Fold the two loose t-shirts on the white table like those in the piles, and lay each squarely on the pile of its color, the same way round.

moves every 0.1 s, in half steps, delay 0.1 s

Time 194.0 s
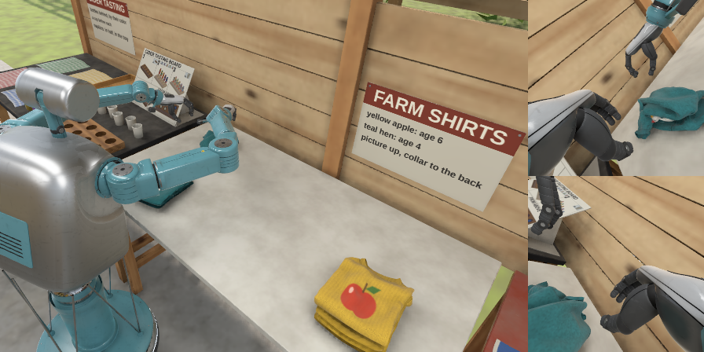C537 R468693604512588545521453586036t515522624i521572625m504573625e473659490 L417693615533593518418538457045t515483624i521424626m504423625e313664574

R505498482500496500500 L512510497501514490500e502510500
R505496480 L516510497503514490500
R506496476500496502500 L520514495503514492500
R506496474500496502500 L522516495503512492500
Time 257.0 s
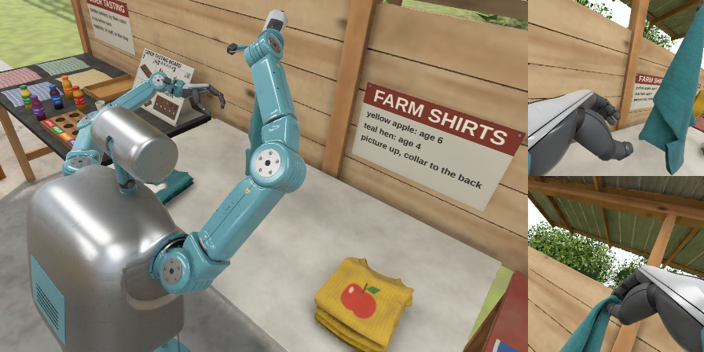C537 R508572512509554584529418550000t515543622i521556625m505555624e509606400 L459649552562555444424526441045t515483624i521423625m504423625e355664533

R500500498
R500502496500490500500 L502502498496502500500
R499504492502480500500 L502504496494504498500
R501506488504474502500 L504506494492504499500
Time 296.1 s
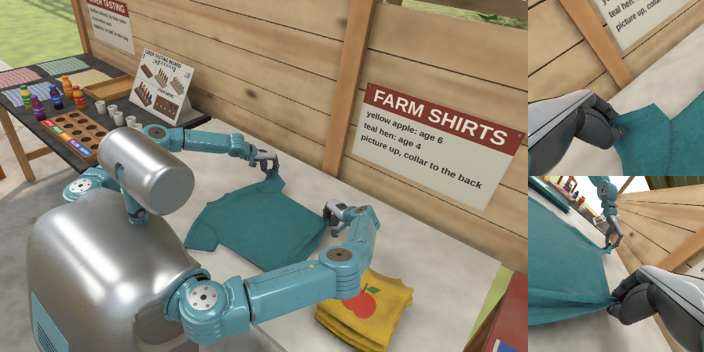C537 R563716477491595529471469591000t515543622i521556625m505555624e548661381 L515714540527596500425521438000t516457622i521444625m504447623e417659505

L498496498 B507500500
hold
hold
hold
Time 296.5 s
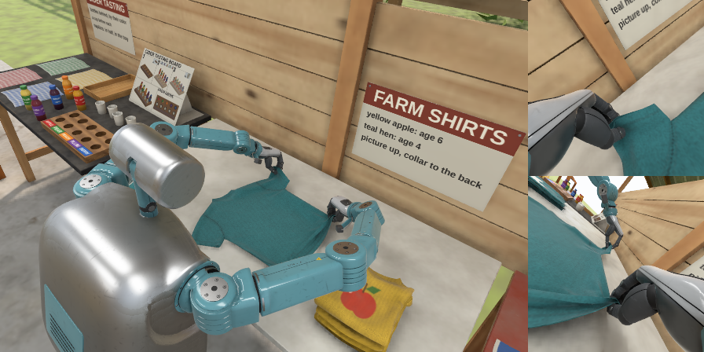C537 R567716481491595529471469591000t515543622i521556625m505555624e551661385 L519713545527596500425521438000t516457622i521444625m504447623e420658509

hold
hold
hold
R500504500
R502508502502500500500
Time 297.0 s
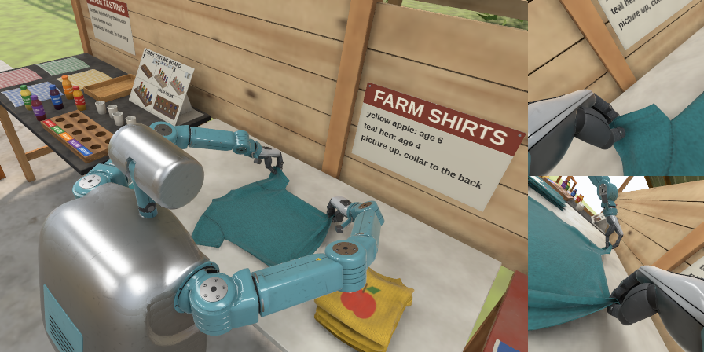C537 R567716481491595529471469591000t515543622i521556625m505555624e551661384 L519713545527596500425521438000t516457622i521444625m504447623e420658509

R504510502
R504510504502500502500e498522502
R502512504502500502500e498526502
R504514502
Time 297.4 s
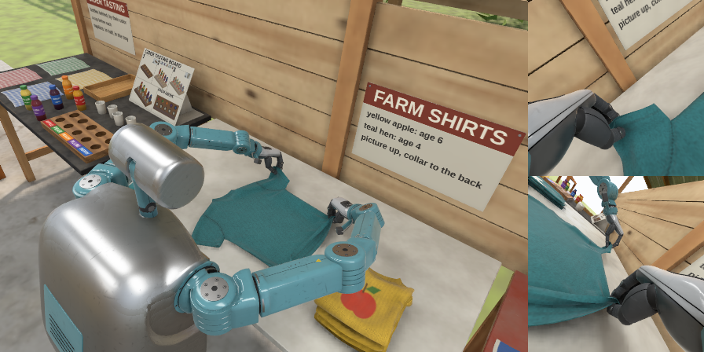C537 R568717482491595530471468590000t515543622i521556625m505555624e551664385 L519713545527596500425521438000t516457622i521444625m504447623e420658509

R504510502504500500500
R502508500t502514495
R502504500502500502500t502509497i500491497m500498500e500514498
Rt501498500i500499499m500503501e500512498
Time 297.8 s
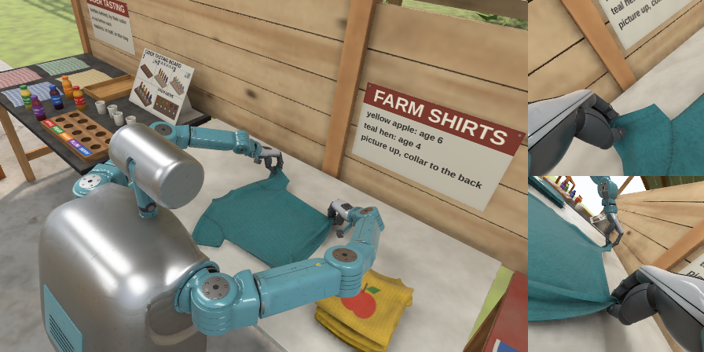C537 R568720482490594532471466590000t515543622i521556625m505555624e550667385 L519713545527596500425521438000t516457622i521444625m504447623e420658509

Rt500490502i500504500m499506501
Rt500489502i500505500m499506501
Rt500490502i500506501
Rt500495501m500503501
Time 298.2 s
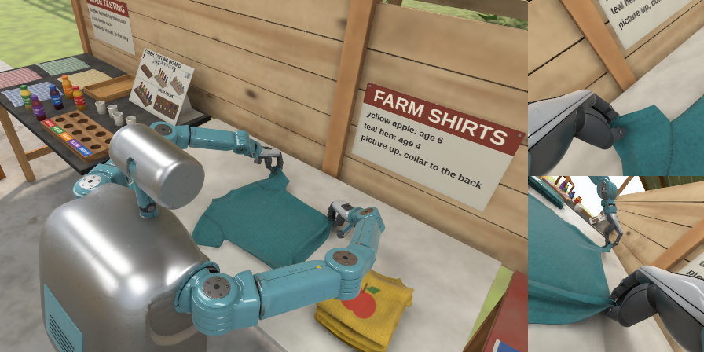C537 R568720482489594533472466589006t515538623i521558625m504559625e550669385 L519713545527596500425521438000t516457622i521444625m504447623e420659509

R500500498t500496500i500504500m500504500e500506498
Re500508496
hold
R500500500t500498500i500502500m500502500
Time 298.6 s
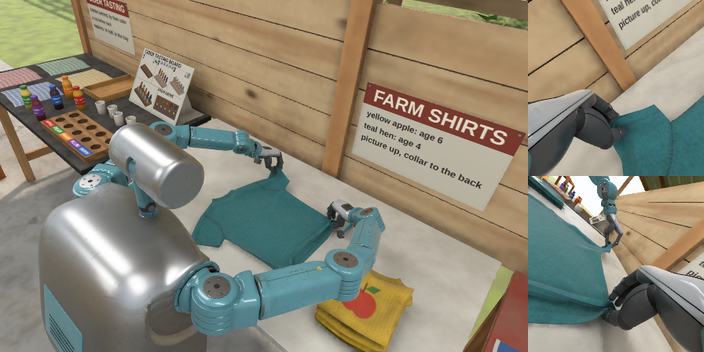C537 R568720482489594533471465589020t515530624i521564625m504564625e550670384 L519713545527596500425521438000t516457622i521444625m504447623e420658509

Rt500496500i500503500m500503500
hold
hold
Rt500497500i500503500m500503500e500508498
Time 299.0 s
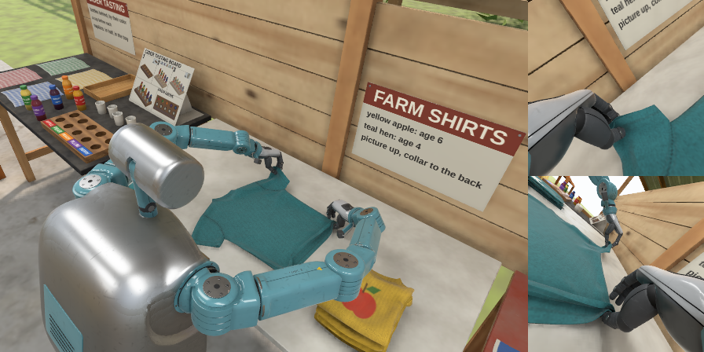C537 R568720482489594533471466589026t515526624i521567625m504567625e550670384 L519713545527596500425521438000t516457622i521444625m504447623e420658509

R500500498t500497500i500504500m500504500
Rt500497500
hold
R502500498t500498500i500501500m500501500
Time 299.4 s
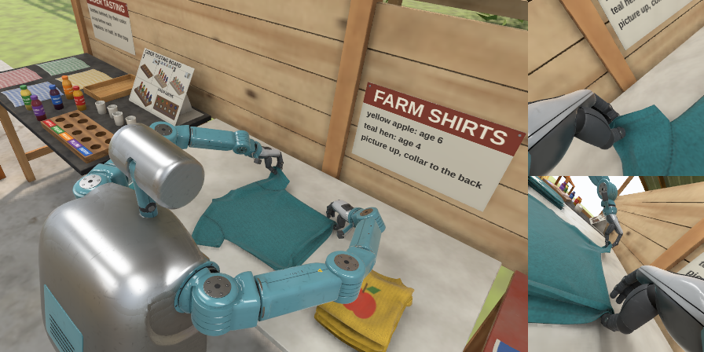C537 R568720482489594533471465589034t515523624i521571625m504571625e551671384 L519713545527596500425521438000t516457622i521444625m504447623e420658509

R504500496496502498500i500501500
R507498491494504498500t500498500i500502500m500502500
R509496485494504498500
R511496479494502498500t500498500i500502500m500502500
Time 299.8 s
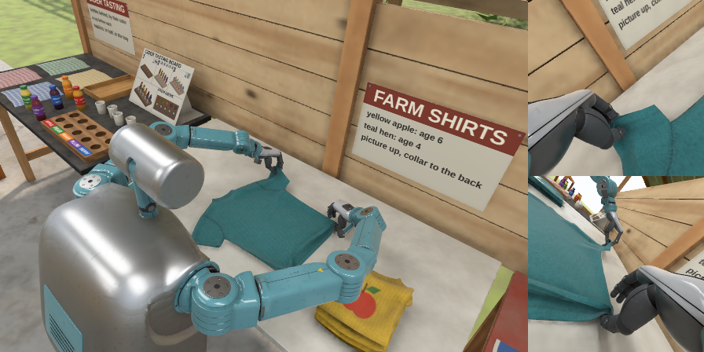C537 R569720481490595531472468591036t515521624i521572625m504572625e551670383 L519713545527596500425521438000t516457622i521444625m504447623e420658509

R510498475492502499500
R510496475492504499500t500498500i500502500m501502500
R507494480494504498500
R501494484492504497500m500501500
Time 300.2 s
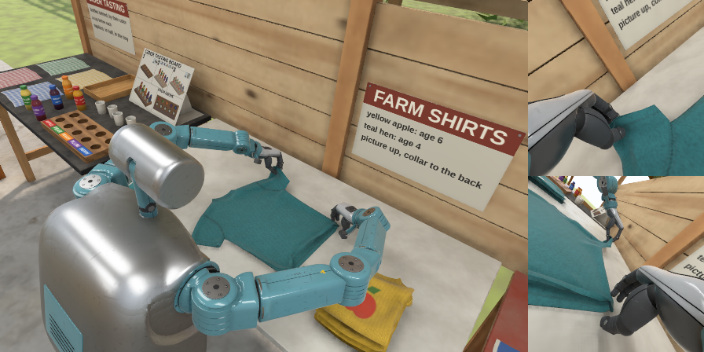C537 R572719475493596526475473593041t515519624i521575625m504575625e552667380 L519713545527596500425521438000t516457622i521444625m504447623e420659509

R495490490488504497500
R489488493482504495500t501499500m500501500
R486484495478506495500
R484482495478506495500t500499500i500501500
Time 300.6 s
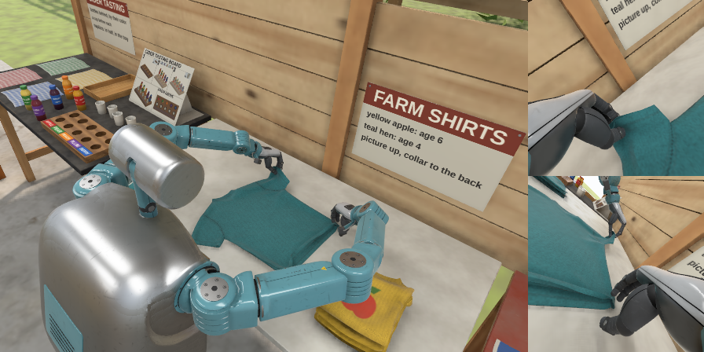C537 R571717473495598518477482595042t515519624i521575625m504576625e553662378 L519713545527596500425521438000t516457622i521444625m504447623e420659509

R482484495478506495500t500499500
R482490495480506495500
R478496497484506495500
R478500495486504497500
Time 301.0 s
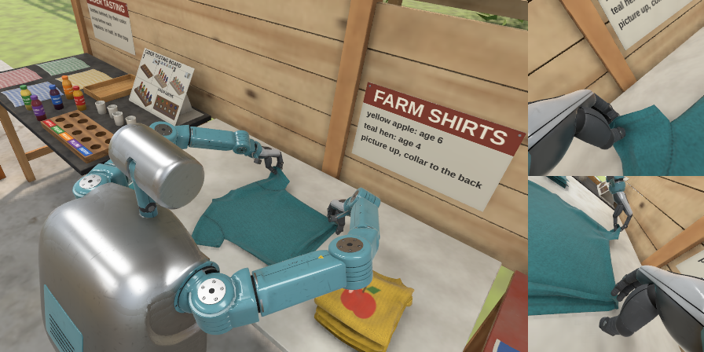C537 R567714471500600501481499598044t515518624i521576625m504576625e552654381 L519713545527596500425521438000t516457622i521444625m504447623e420658509

R474504498488504499500
R472506498488504499500
R472508500488502499500
R474506500488502499500
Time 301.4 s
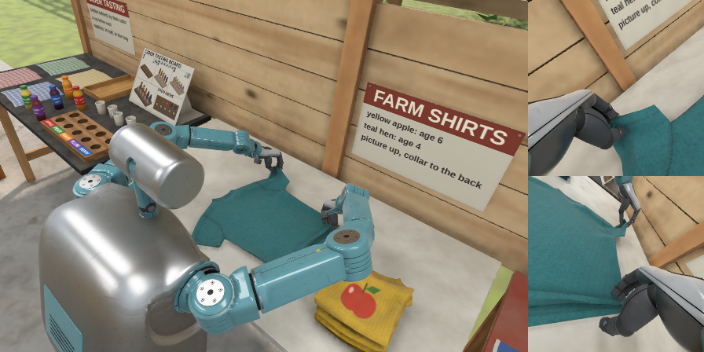C537 R561715470501600491484509598044t515518624i521576625m504576625e550650383 L519713545527596500425521438000t516457622i521444625m504447623e420659509

R478506501488504499500
R484504501490504497500
R492502501494502498500
hold
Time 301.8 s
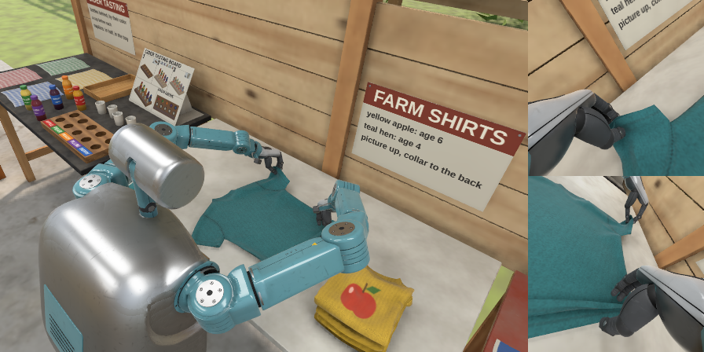C537 R558716470502599484487516598044t515518624i521576625m504576625e549647386 L519713545527596500425521438000t516457622i521444625m504447623e420658509

hold
hold
hold
R498500500
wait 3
R500504500
R500510500
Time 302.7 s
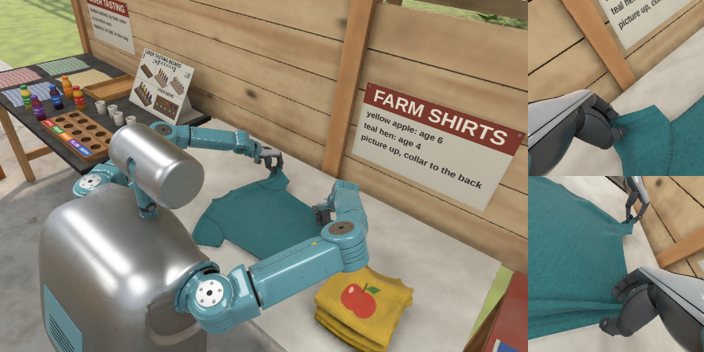C537 R557716470502599483487517598044t515518624i521576625m504576625e548647387 L519713545527596500425521438000t516457622i521444625m504447623e420658509

R500516500
R502518500
R502514500
R502510500498500498500
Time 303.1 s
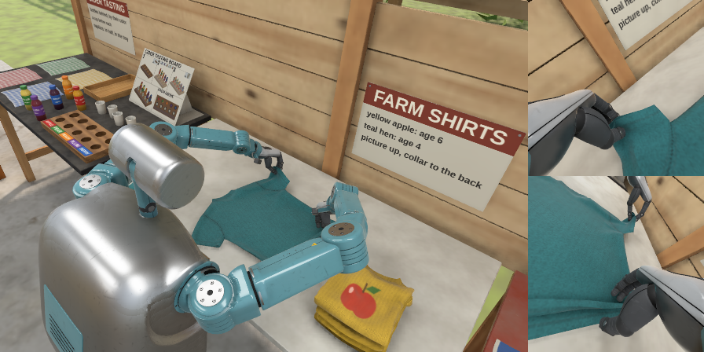C537 R557719470502599483487517598044t515518624i521576625m504576625e549649387 L519713545527596500425521438000t516457622i521444625m504447623e420658509

R502506498
R502502494500500500500e500494498
R503500488
R505500484
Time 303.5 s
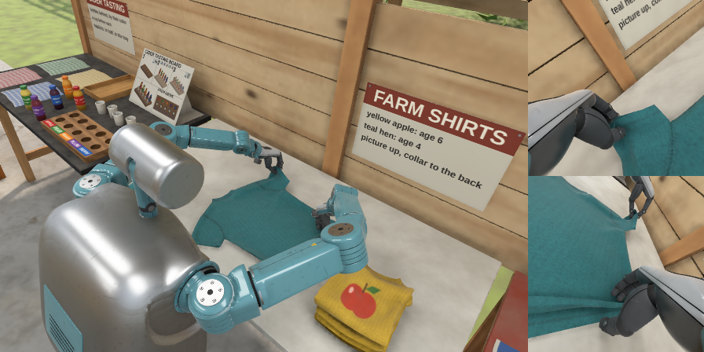C537 R558720469503598482487518598044t515518624i521576625m504576625e549649387 L519713545527596500425521438000t516457622i521444625m504447623e420658509

R505502482
R503500482
R501498480
R499498482
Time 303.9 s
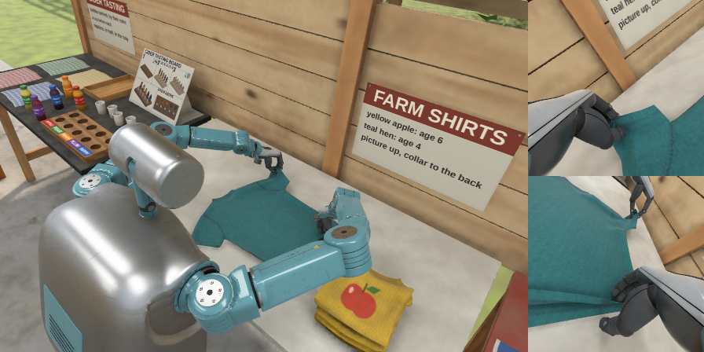C537 R558721466503598483487518598044t515518624i521576625m504576625e550648384 L519714545527596500425521438000t516457622i521444625m504447623e420658509

R495500484
R489500483
R485500481
R485500479
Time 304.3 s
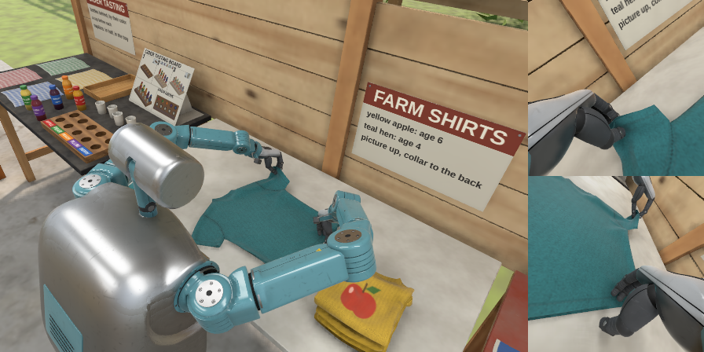C537 R557720462503598483487517598044t515518624i521576625m504576625e551647380 L519713545527596500425521438000t516457622i521444625m504447623e420658509

R482500477e506498476
R480500475e506498476
R478500475e504494476
R476498476e503490478
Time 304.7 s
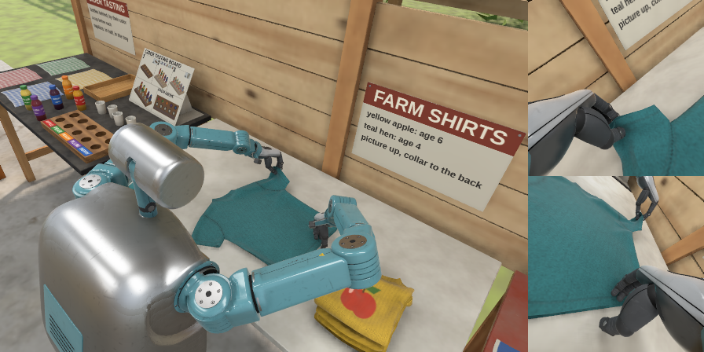C537 R554720458503598483487518598044t515518624i521576625m504576625e552646375 L519713545527596500425521438000t516457622i521444625m504447623e420659509

R478500475e502492476
R480500475e504500474
R478500475e506510474
R478500475
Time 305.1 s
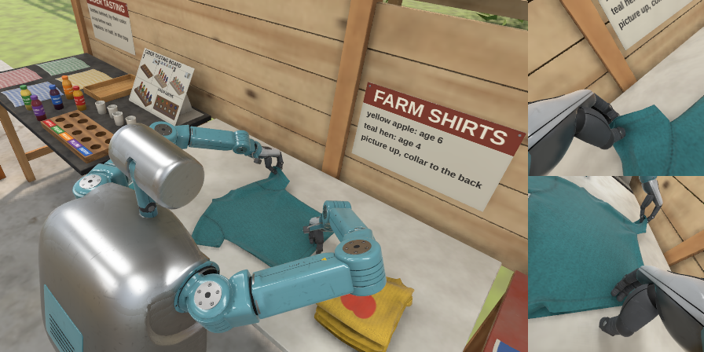C537 R550720452503598483487517598044t515518624i521576625m504576625e553644369 L519713545527596500425521438000t516457622i521444625m504447623e420658509

R480502475
R480500477
R478500475
R476500476
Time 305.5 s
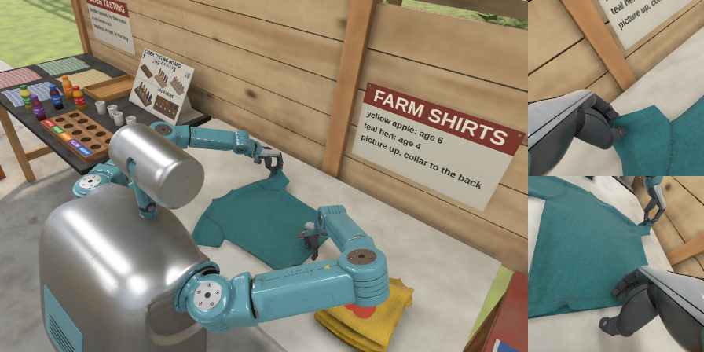C537 R545720447503598483487517598044t515518624i521576625m504576625e553645364 L519713545527596500425521438000t516457622i521444625m504447623e420659509

R478500475e504514472
R478500475
R480500475
R478500477
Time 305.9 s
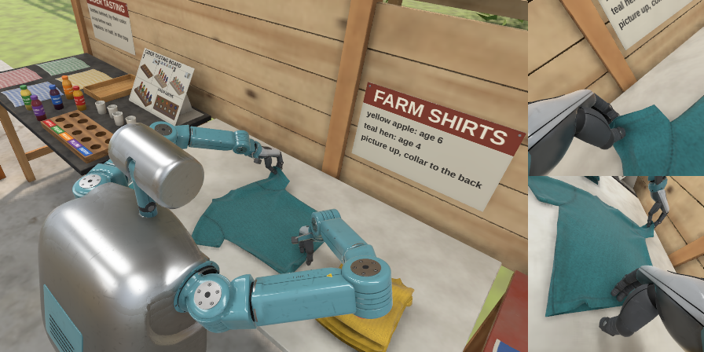C537 R541720442503598483487517598044t515518624i521576625m504576625e554646359 L519713545527596500425521438000t516457622i521444625m504447623e420658509

R480500477
R482500477
R485500479
R485500481
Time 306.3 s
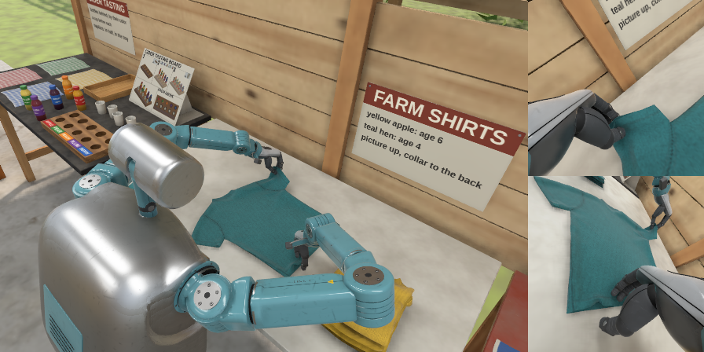C537 R536720437503598483487517598044t515518624i521576625m504576625e554646354 L519713545527596500425521438000t516457622i521444625m504447623e420658509

R487500481
R487500481
R489500481
R493498480
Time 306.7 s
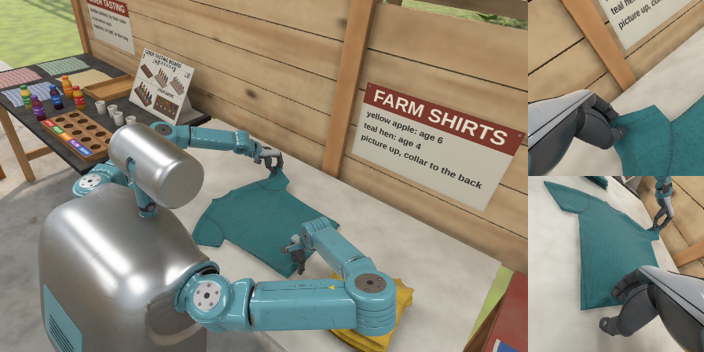C537 R533720432503598483487517598044t515518624i521576625m504576625e554647351 L519713545527596500425521438000t516457622i521444625m504447623e420658509

R495498482
R499498486
R503494492
R508488493e499508486
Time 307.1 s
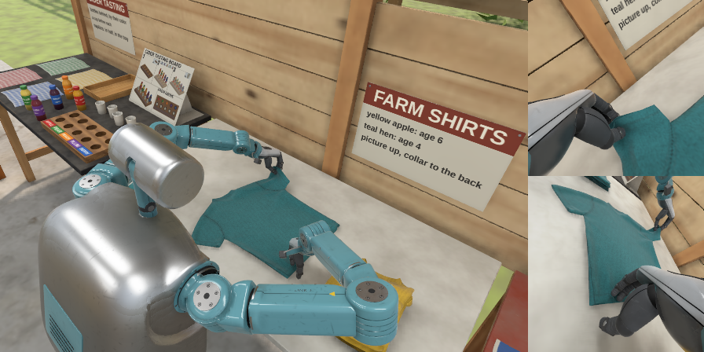C537 R532720429503598483487517598044t515518624i521576625m504576625e553648347 L519713545527596500425521438000t516457622i521444625m504447623e420658509

R510482495
R508480493
R508480495
R506486496
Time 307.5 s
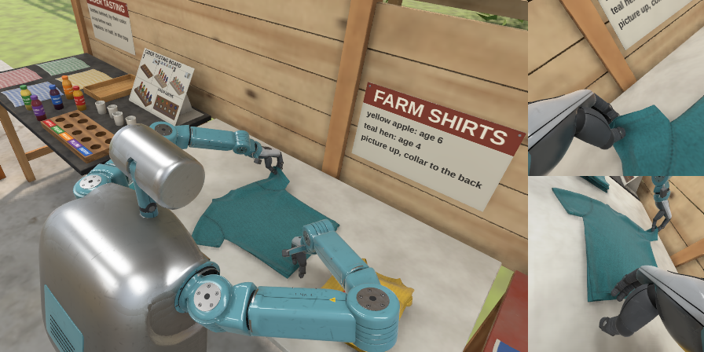C537 R534716428503598483487517598044t515518624i521576625m504576625e553648344 L519713545527596500425521438000t516457622i521444625m504447623e420659509

R504492500
hold
hold
hold
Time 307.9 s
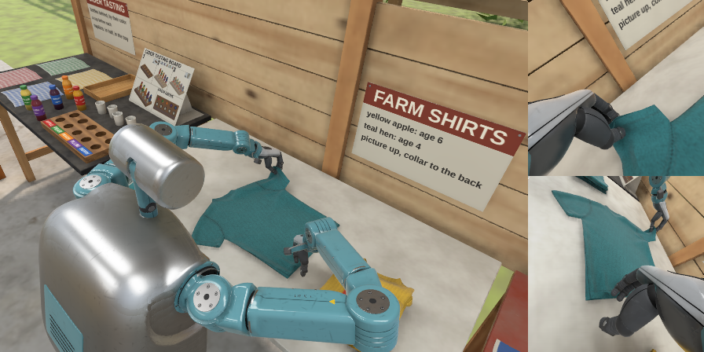C537 R534715427503598483487518598044t515518624i521576625m504576625e553648343 L519713545527596500425521438000t516457622i521444625m504447623e420659509

hold
R505498508500506500500
R511496517502512500500 L500498500
R518494525502514500500
R520492529502514500500 L500498500
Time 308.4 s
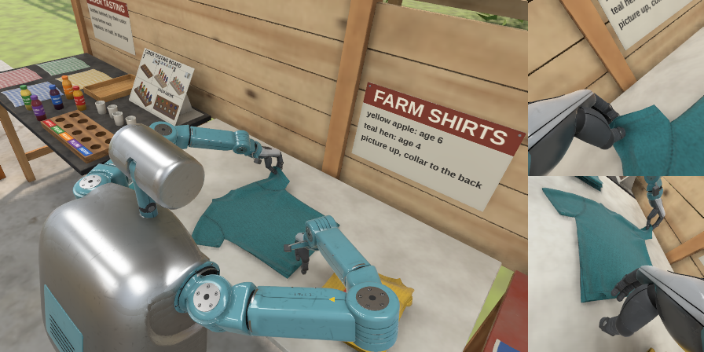C537 R536714429502599483492517598044t515518624i521576625m504576625e553647344 L519713545527596500425521438000t516457622i521444625m504447623e420659509

R522490533502514500500 L500498498
R525490536504514500500 L498496498
R525490540504516500500
R527488542504516500500 L500496500
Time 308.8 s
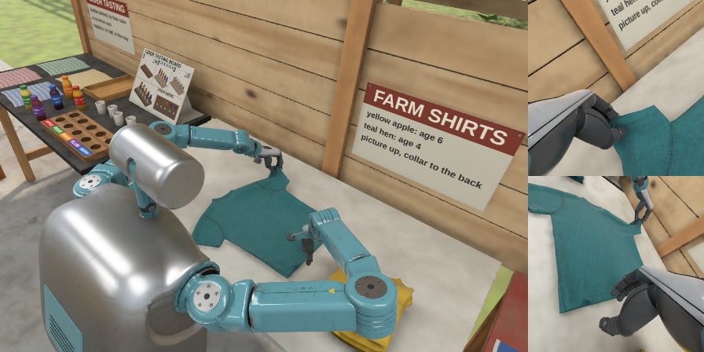C537 R541712437500599485503515599044t515518624i521576625m504576625e554646350 L519713545527596500425521438000t516457622i521444625m504447623e419658509

R529488544502514500500e499484538 L500496500
R529490544502514498500 L500496498
R527490544504514498500 L498496498
R527492544504514500500 L498498498
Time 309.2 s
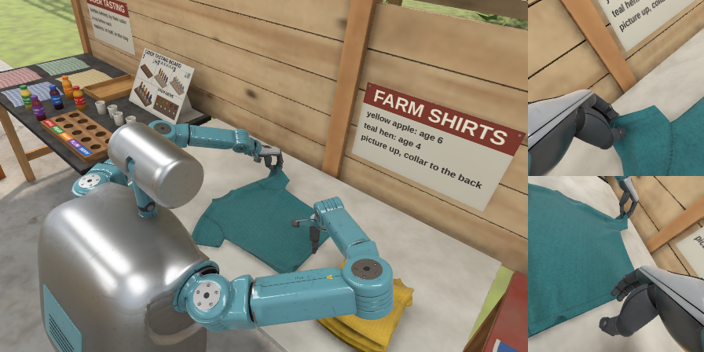C537 R546709446499599486513514598044t515518624i521576625m504576625e553644357 L519712544527596500425521438000t516457622i521444625m504447623e419657509

R529492542502516500500 L500494498500500502500
R527492540502516500500 L498492496498500502500
R523494539504514498500 L496490496498500504500
R521498537504514498500 L496490496498500504500
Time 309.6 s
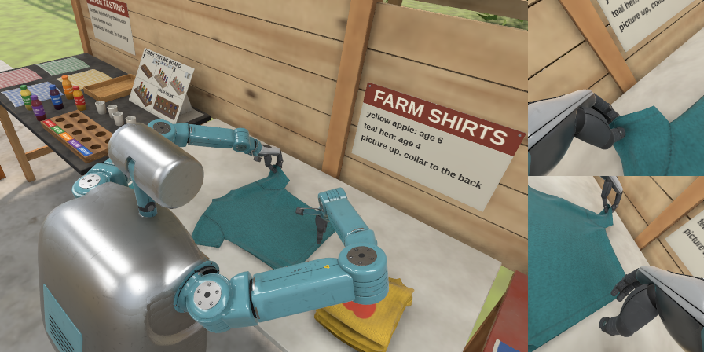C537 R552708455497599488524512596044t515518624i521576625m504576625e553643365 L518711544526597499424520438000t516457622i521444625m504447623e419657509

R521500537502514500500 L495488492498500504500
R520500535500514500500e493496541 L493488492
R519502537500512500500e491494541 L491486493498500502500
R519502537500512500500 L491486491498500504500
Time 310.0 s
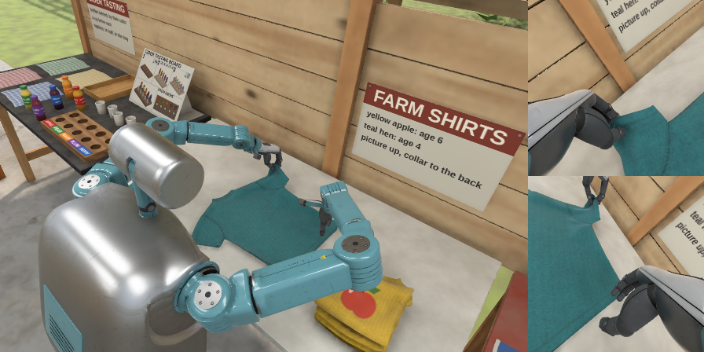C537 R556708463496599489534511593044t515518624i521576625m504576625e552643373 L517708542523597499424517437000t516457622i521444625m504447623e418655509

R519502537500514500500 L491482491498500504500
R519504537500514500500 L491484489498500504500
R519506539500512500500 L491484491496500504500
R519506537498512500500 L491484491
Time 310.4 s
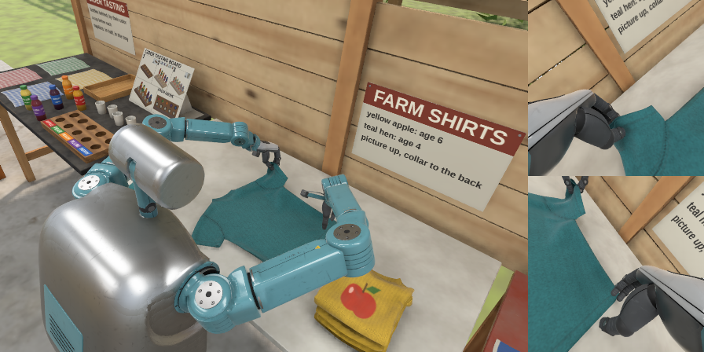C537 R560709471494599489543512590044t515518624i521576625m504576625e550644381 L515705540521598497424514437000t516457622i521444625m504447623e416652509

R516506535498514500500 L491486491498500504500
R514506533500514500500 L491486491498500504500
R514504531500512498500 L493486490498500504500
R514506527500512498500 L493486490498498504500
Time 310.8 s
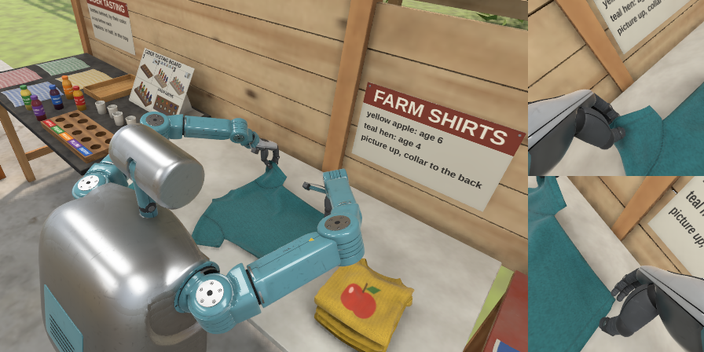C537 R564710478493599489551513585044t515518624i521576625m504576625e547646390 L513702538518598496423511437000t516457622i521444625m504447623e415650510

R512504525500512500500 L493488492
R511504521500514500500 L496492494498500504500
R507504518500514500500 L496494496
R505502512498512500500 L498494496498500502500
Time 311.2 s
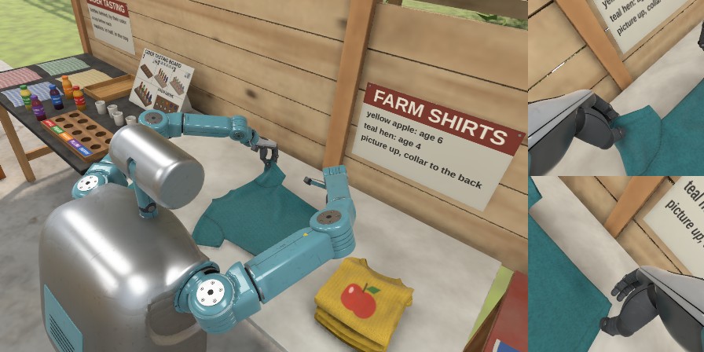C537 R566711483492599489558514580044t515518624i521576625m504576625e543649397 L512700537516599495423509436000t516457622i521444625m504447623e414648509

R504500506 L498496498498500502500
R500500502500502500500
hold
hold
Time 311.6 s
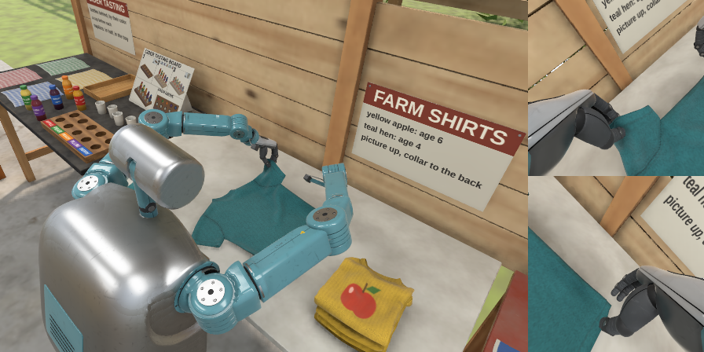C537 R566711484491599489562515577044t515518624i521576625m504576625e542649400 L512699536514599494423507436000t516457622i521444625m504447623e415648509

hold
hold
L500500498
hold
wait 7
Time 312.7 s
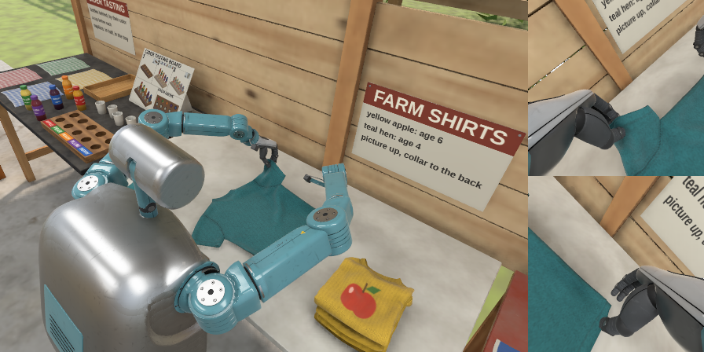C537 R566711484491599489562514577044t515518624i521576625m504576625e542649400 L512699536514599494423507436000t516457622i521444625m504447623e414648509

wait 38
R496502506500498498500t500498500i500502500m500502500
R491502513502494498500t500497500i500503500m500503500
R485504517502492500500t500497500e491498515
R483506519500492500500t500497500i500502500m500502500e487500515
R480506523500492500500t500497500i500502500m500502500
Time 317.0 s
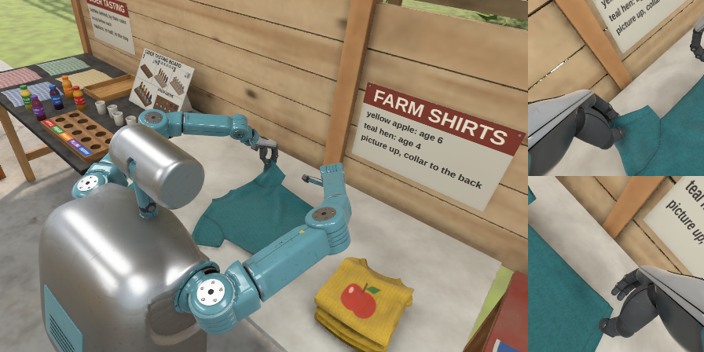C537 R565712486492599489559513579049t515515624i521579625m504579625e541649401 L512699536514599494423507436000t516457622i521444625m504447623e414648509

R480508523500492500500i500502500m500502500
R478506526502492498500t500497500i500503500m500503500
R476506526502492498500
R476508524502492500500t500497500i500503500m500503500
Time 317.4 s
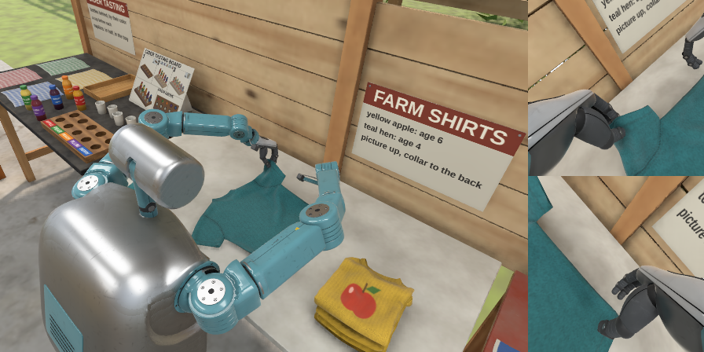C537 R560713491493599489555513583054t515512624i521581625m504581625e538651405 L512699536514599494423507436000t516457622i521444625m504447623e415648509

R477510522502492500500
R477512522
R476512524500498500500
R472518524
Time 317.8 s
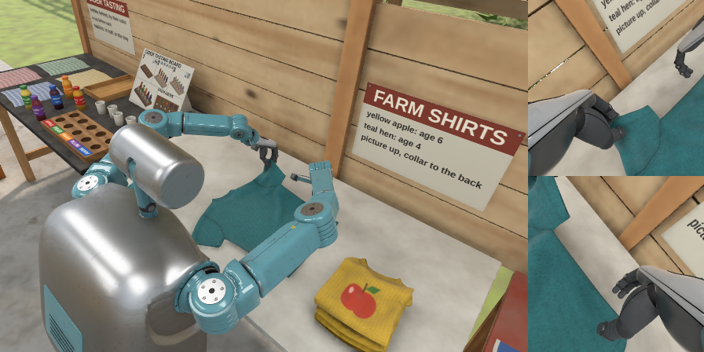C537 R555715496494599490551512585059t515510624i521584625m504584625e535653409 L512699536514599494423507436000t516457622i521444625m504447623e415648509

R471520522
R473520520
R473518520
R477516516
